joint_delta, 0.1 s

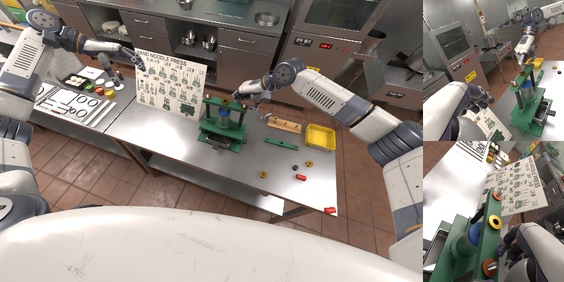R joints 68 30 -73 83 80 -57 -17, 608 -50 1013, 0 0 -100, 45 90 0, 21, tips 16 22 106, 17 72 108, 7 44 70, -10 39 62, -21 39 56. L joints 54 58 -33 67 116 -88 -44, 567 375 1143, -14 -42 -90, -59 76 -26, 90, tips 15 6 124, 20 -99 125, 4 -99 125, -12 -99 121, -28 -99 105. Torso joints 808. Base. Head 9 58. Camera 118 11 1505, 52 8 -85, 16 -99 0

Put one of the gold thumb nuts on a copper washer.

R506501503504502493504501i500500500m500500503r500500502l500501503 L500500500500500500500501t500500500i500499500m500501500l500501500 B500500500 E500500
